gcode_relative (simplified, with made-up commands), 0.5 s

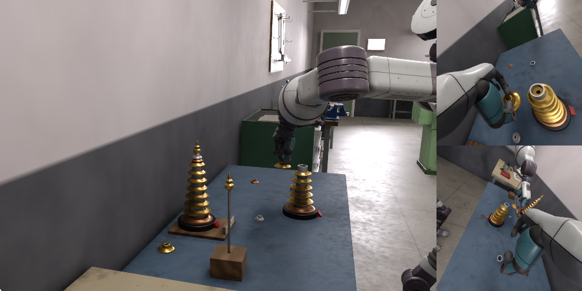R 506 -369 298, 0 4 -100, 29 96 4, 26, tips 24 26 133, 25 90 135, 9 54 92. L 620 -3 208, 2 -3 -100, -45 89 -4, 8, tips 24 -37 134, 29 -76 136, 9 -56 79. Base. Camera 452 1531 603, 26 -94 -21, -96 -27 1

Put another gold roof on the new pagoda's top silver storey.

T1 G91 G1 X0.0 Y0.0 Z0.0 A0.0 B0.0 C0.0 S25.9
T2 G91 G1 X-38.8 Y6.4 Z25.5 A0.2 B0.0 C2.4 S0.0
T2 M100 (thumb) 1.0 0.3 0.4
